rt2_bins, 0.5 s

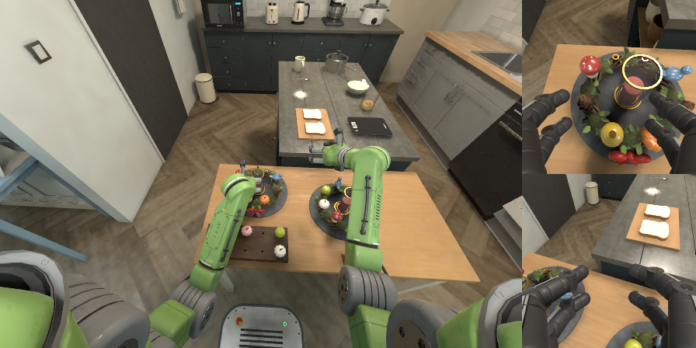R 657 -195 1087, 77 28 -58, 34 -94 0, 45, tips 18 -30 146, 18 31 146, -18 32 147, -18 -31 146. L 573 90 969, 65 3 -76, 3 -100 -1, 90, tips 18 53 147, 18 -53 146, -18 -53 146, -18 53 146. Base. Head 3 50. Camera 110 3 1600, 63 3 -77, 5 -100 0

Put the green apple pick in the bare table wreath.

0 128 128 128 128 128 128 162 128 128 128 128 128 128 128 128 128 128 128 128 71 58 116 127 138 107 72 128 128 128 128 128 128 128 128 128 128 128 128 128 128 128 128 128
